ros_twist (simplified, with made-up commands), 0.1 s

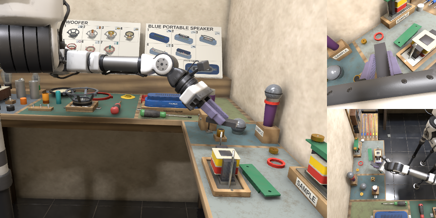R 704 32 103, 57 -58 -58, -72 -70 0, 27. Base. Camera 316 -563 329, 32 90 -29, 94 -32 5

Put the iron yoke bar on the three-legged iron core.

twist: {linear: {x: -0.033, y: -0.082, z: 0.048}, angular: {x: 0.03, y: 0.05, z: -0.69}}
gripper: {position: 0.000}
cmd_vel: {linear: {x: 0.000, y: 0.000}, angular: {z: 0.00}}
